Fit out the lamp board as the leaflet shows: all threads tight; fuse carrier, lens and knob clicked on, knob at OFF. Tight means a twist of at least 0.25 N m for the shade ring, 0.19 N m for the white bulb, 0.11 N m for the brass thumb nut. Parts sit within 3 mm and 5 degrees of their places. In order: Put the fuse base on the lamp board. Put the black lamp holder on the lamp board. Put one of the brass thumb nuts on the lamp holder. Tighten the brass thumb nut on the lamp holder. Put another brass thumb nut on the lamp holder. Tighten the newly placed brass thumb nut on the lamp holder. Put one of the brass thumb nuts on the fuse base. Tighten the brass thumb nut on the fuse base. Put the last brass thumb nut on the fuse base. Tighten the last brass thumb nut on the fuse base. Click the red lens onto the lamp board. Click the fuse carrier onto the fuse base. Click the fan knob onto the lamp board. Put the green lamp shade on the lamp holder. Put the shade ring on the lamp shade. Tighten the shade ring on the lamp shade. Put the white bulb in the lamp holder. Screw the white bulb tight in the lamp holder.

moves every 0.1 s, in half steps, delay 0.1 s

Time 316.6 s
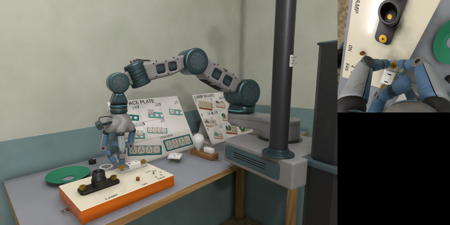C509 R457570446499600500469500595030t500476658i524500657m500524658r523500599e522489473

hold
Ri538500507r486500532
Ri598500483r419500565
R500498502r357500536
Rr377500514
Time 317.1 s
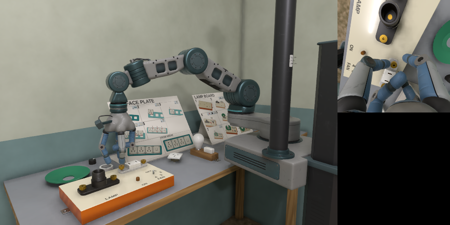C509 R457570446500600500469500595030t500476658i542500663m500524658r519500616e522488473

Rr425500484
R500500500i508500493
Ri504500496r486500490
Rr489500491
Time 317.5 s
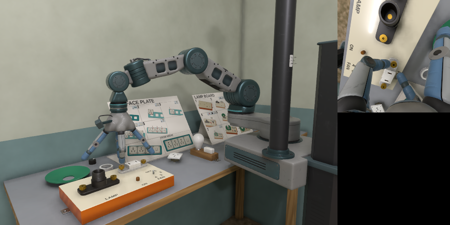C509 R457570446500600500469500595030t500476658i621500641m500524658r387500648e522488473

Rr491500492
Ri501500499
R500502500500496500500t500501500m500499500r498500498
R500514500500484500500t500506498i499500500m500492497r501500500
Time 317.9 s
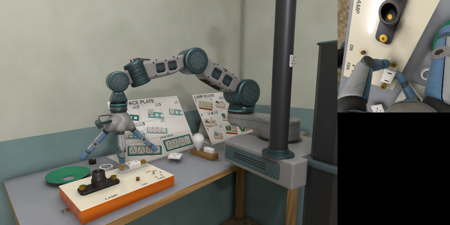C509 R457570446500600500469500595030t500476658i624500639m500524658r377500639e522488473

R500526500500472500500t500501500i500500499m500499500r500500499
R500530500500466500500t500506497i498500502m500490496r502500502
R500528500500466500500t500499500i501500499m500501500r499500499e494518499
R500518500500468500500t500504498i499500502m500494497r501500501e498514500
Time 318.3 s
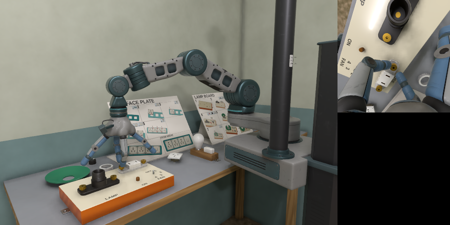C509 R457575446500600500452500588022t500479657i623500639m500520656r377500638e521490473

R502510496500472500500t500507497i493500506m500490495r507500506e500508498
R499504470500482500500t500509496i493500506m500488494r507500505e494508483
R503502449500492500500t500506498i493500505r507500505e493508471
R529504473t500500501i493500505m500493497r507500505
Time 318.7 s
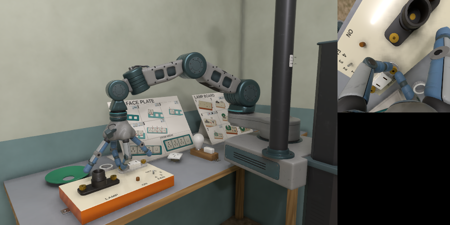C509 R456577445500600500437500577012t500485654i618500643m500517655r382500643e520492472

R549506525t500491505i507500494m500508505r495500496
R513498567500502500500t500491504m500514507
R487502552m500518509
R496504496500500500500m500521509r496500497
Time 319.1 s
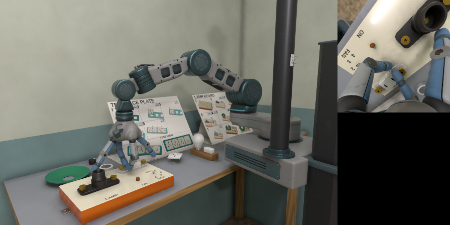C509 R462577446499600500435499576008t500481657i620500642m500508651r382500642e524490473

Ri502500498m500516506r497500498
Ri501500499m500506502
Rm500498499r498500498
Rm500494498r499500499
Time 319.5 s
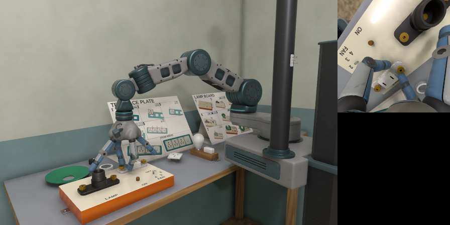C509 R461577445499600500435499576031t500479657i624500638m500529660r377500639e525490473

R502498498m500494497
R490500497500512498500m500495498
R474502499500526498500m500495498
R476502498500524500500
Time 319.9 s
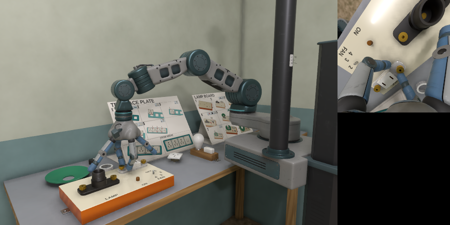C509 R461577446500600500437500578027t500479657i624500638m500525658r376500638e524490473

R490502501m500496499
R498498502500502500500m500499500
hold
hold
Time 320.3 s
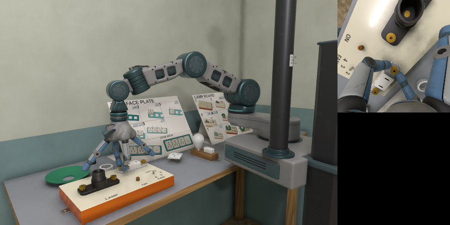C509 R457577445500600500446500584023t500479657i624500638m500521657r376500638e521492472

R502498500500510500500t500502500m500498500
R502496500500518500500t500504500m500495500
R500498500500514500500t500504500
Rt500505500m500500499
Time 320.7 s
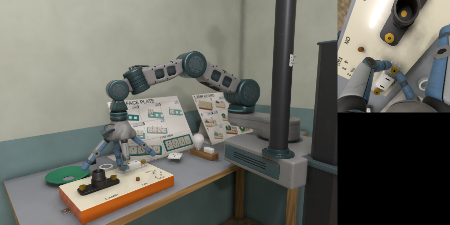C509 R457577445500600500452500588021t500480657i624500638m500521658r376500638e521491472

Rt500505500m500501499
Rt500500499m500497499
R500502500t500507496i497500502m500482493r503500503
R500506502500502500500t500515490i493500506m500470483r507500506
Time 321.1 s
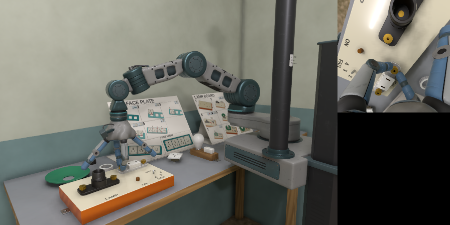C509 R457577445501600500454500589018t500484658i624500638m500521658r376500638e521491472

R500504500500510500500t500521487m500464476
R502502500500520500500i493500505r507500505
R502502500500526500500i493500505r507500505
R502502500500526500500i493500505r507500505
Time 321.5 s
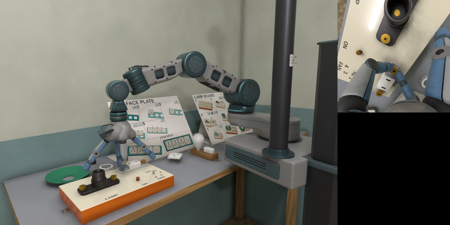C509 R457577445500600500461500592013t500486655i617500644m500518657r383500644e521491472

R502502500500526500500t500519489i493500505r507500505
R502504500500526500500i493500505r507500505
R502504500500526500500i493500504r507500504
R502502500500526500500i493500504r507500504
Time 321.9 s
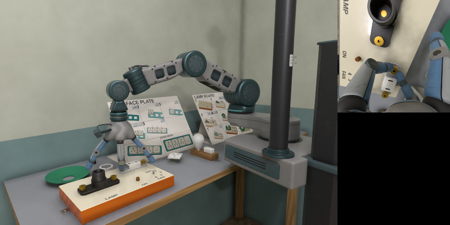C509 R457577445500600500479500598013t500486655i609500650m500518657r391500650e521491472

R502502500500516500500i492500504r507500504
Ri493500504r507500504
hold
hold
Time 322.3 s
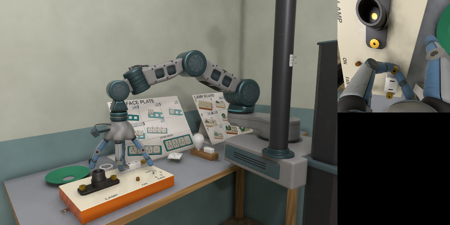C509 R457577445500600500491500600013t500486655i600500654m500518657r399500654e521491472

R502498500t500510495i500500499m500481490r500500499
R502494500t500501500i502500499m500501500r498500499e502506502
Rt500498500m500502500
Rt500497500m500503500
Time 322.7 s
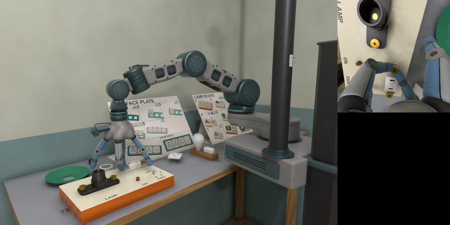C509 R457577445500600500491500600015t500486656i599500655m500519658r400500655e521491472

hold
hold
R500500500500478500500
R500500500500458500500
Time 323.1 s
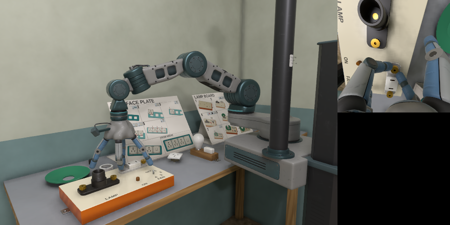C509 R457577445500600500489500599019t500483656i600500655m500521658r399500655e521491472

R500500500500448500500t500498501i510500494r490500494
R500500500500452500500i512500493r489500493
R500500500500470500500i510500494r490500494
Rt500498501i509500494r491500494
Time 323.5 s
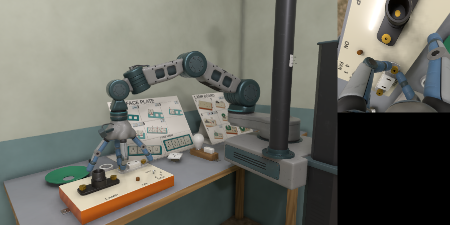C509 R457577445500600500456500590021t500482656i609500650m500521658r391500650e521491472

Ri510500493r490500493
R500500500500500500500t500498501i510500492r490500493
Ri508500494r492500494
Rt500504500i505500495m500494500r494500495
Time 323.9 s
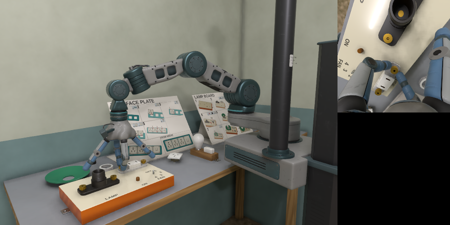C509 R457577445500600500454500589023t500480657i620500642m500521658r380500642e521491472

Rt500505500
Rt500505500m500497500
Rt500505500m500500499
Rt500504498m500490496
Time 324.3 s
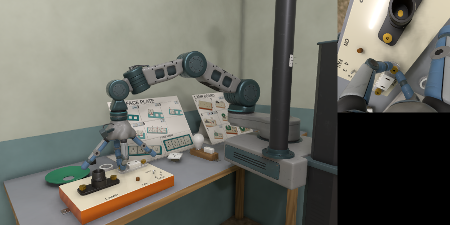C509 R457577446500600500454500589017t500483658i623500639m500519659r376500638e521491472

Rt500512492i497500502m500476487r503500503
Rt500519487i494500505m500465477r506500506
Rt500521487i493500506m500464475r507500506
Rt500516491i493500505m500466477r508500506
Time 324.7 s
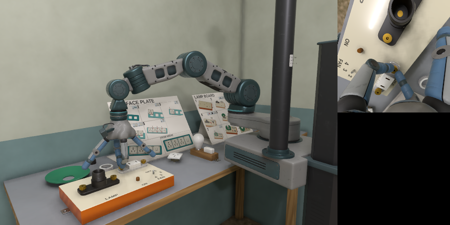C509 R457576446500600500454500589000t500491653i620500642m500510654r380500642e521491472

Rt500514491i493500505m500474482r507500506
Rt500515491i493500505m500473481r507500505
Ri493500505r507500505
Ri493500505r506500504
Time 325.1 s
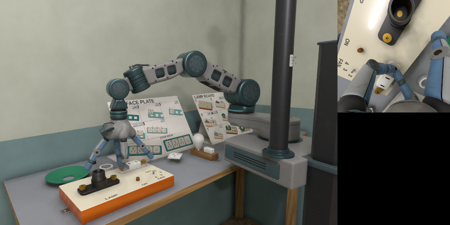C509 R457576446500600500454500589001t500491654i612500648m500510654r388500648e521491472

R502510498i493500504r505500503
R502512498500502498500i493500504r504500502
R502514498500510498500
R502514498500520498500i494500503r504500502
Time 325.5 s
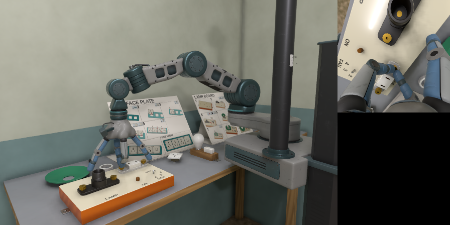C509 R457576446500600500455500589001t500491654i603500653m500511654r395500652e521491472

R502514500500526500500r505500503
R502514500500526500500
R502514498500526498500
R502514498500526498500
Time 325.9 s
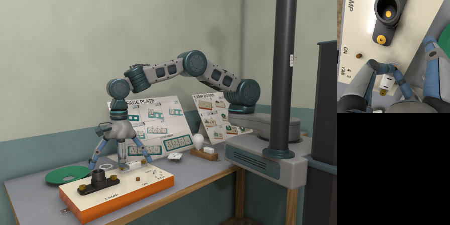C509 R457576446499600500470500595001t500491654i599500655m500511655r399500654e521491472

R504514498500526498500
R504514498500524498500
R504514498500516498500
hold
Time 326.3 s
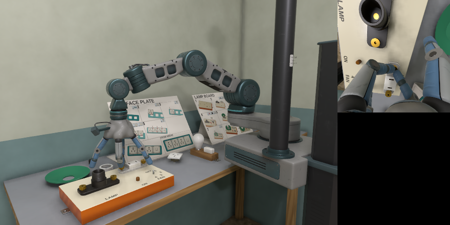C509 R457576446500600500490500599002t500490654i599500655m500511655r400500655e521490472

hold
R504508498i499500500r499500499
R504504498t500509494i506500497m500481487r494500496
Rt500497500i517500490m500497497r487500492
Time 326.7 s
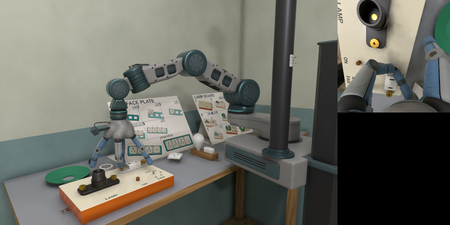C509 R457576446500600500491500600002t500490654i598500655m500511655r399500655e521490472

Rt500489503i519500488m500509502r485500491
Rt500487504i517500488m500512503r486500490
Rt500487505i512500490m500513504r488500491
R500504502500498500500t500496502i508500493m500512505
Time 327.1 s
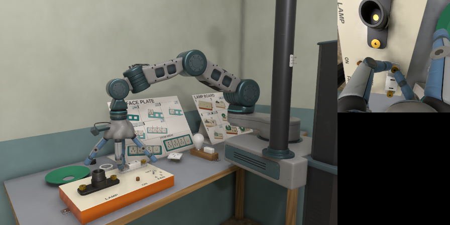C509 R457576445500600500491500600016t500480657i618500643m500515654r383500644e521490472

R501506506500480500500m500512504r494500495e500510504
R500504504500458500500t500502500m500508503
R500500502500448500500m500499500
R500500498500452500500m500496499
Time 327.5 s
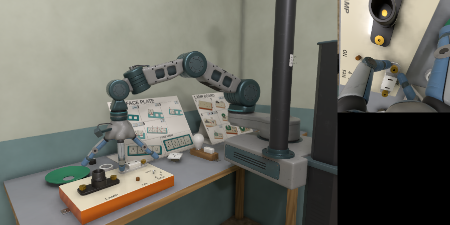C509 R457577446500600500476500597030t500478658i624500638m500526659r377500639e521491472

R500500500500470500500m500495499
Rm500497499
hold
R500500498
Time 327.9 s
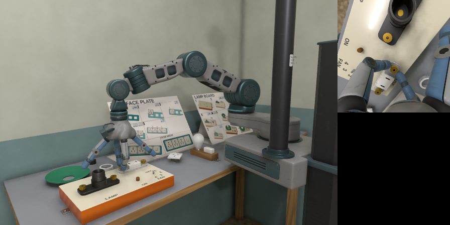C509 R457577446500600500454500589025t500479658i624500638m500522658r376500638e521491472

Rt500506500m500495500
hold
R502502500t500506499m500495500
Rt500504499m500500499
